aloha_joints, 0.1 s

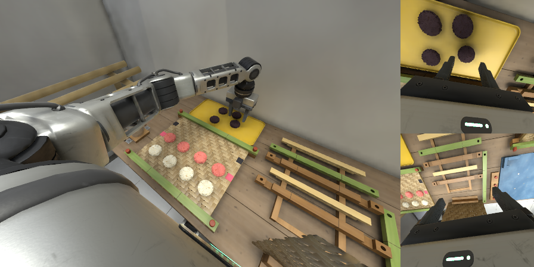R joints -23 133 42 104 -50 90 -141, 383 -265 1097, 0 0 -100, 0 -100 0, 110. L joints 72 18 -70 60 66 -90 32, 581 134 826, 7 -1 -100, -9 -100 1, 56. Torso joints 352. Base. Head 31 49. Camera 107 40 1222, 57 34 -75, 52 -85 0
[1.264, 0.320, -1.221, 1.041, 1.160, -1.567, 0.564, 0.51, -0.410, 2.317, 0.734, 1.822, -0.876, 1.566, -2.468, 1.00, 0.352, 0.000, 0.000, 0.000, 0.546, 0.847]

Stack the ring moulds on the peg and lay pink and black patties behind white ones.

[1.268, 0.307, -1.223, 1.008, 1.152, -1.556, 0.547, 0.51, -0.410, 2.317, 0.734, 1.822, -0.875, 1.567, -2.468, 1.00, 0.352, 0.000, 0.000, 0.000, 0.544, 0.846]
